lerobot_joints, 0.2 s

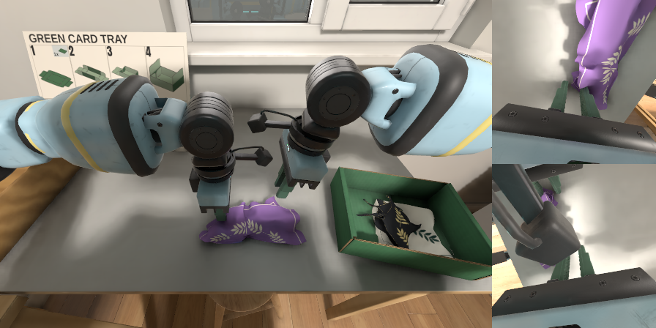R joints 133 33 -87 111 99 -83 -12, 477 -74 838, 1 19 -98, 100 1 1, 18. L joints 131 23 -92 109 96 -89 -4, 453 52 794, -4 0 -100, -100 0 4, 24. Torso joints 248. Base. Head 0 46. Camera 242 0 1149, 70 0 -72, 0 -100 0
{"right_j1.pos": 133.0, "right_j2.pos": 32.9, "right_j3.pos": -87.5, "right_j4.pos": 110.8, "right_j5.pos": 99.1, "right_j6.pos": -83.0, "right_j7.pos": -12.1, "right_grip.pos": 16, "left_j1.pos": 130.8, "left_j2.pos": 23.2, "left_j3.pos": -91.8, "left_j4.pos": 109.1, "left_j5.pos": 95.7, "left_j6.pos": -88.9, "left_j7.pos": -4.0, "left_grip.pos": 22, "t1.pos": 248.1, "forward.pos": 0.0, "left.pos": 0.0, "turn_left.pos": 0.0, "pan.pos": -0.1, "tilt.pos": 45.8}

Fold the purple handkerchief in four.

{"right_j1.pos": 132.7, "right_j2.pos": 32.6, "right_j3.pos": -87.3, "right_j4.pos": 110.2, "right_j5.pos": 99.1, "right_j6.pos": -82.6, "right_j7.pos": -12.5, "right_grip.pos": 16, "left_j1.pos": 130.7, "left_j2.pos": 23.2, "left_j3.pos": -91.9, "left_j4.pos": 109.1, "left_j5.pos": 95.6, "left_j6.pos": -88.8, "left_j7.pos": -4.0, "left_grip.pos": 22, "t1.pos": 248.2, "forward.pos": 0.0, "left.pos": -0.1, "turn_left.pos": 0.0, "pan.pos": -0.1, "tilt.pos": 45.7}
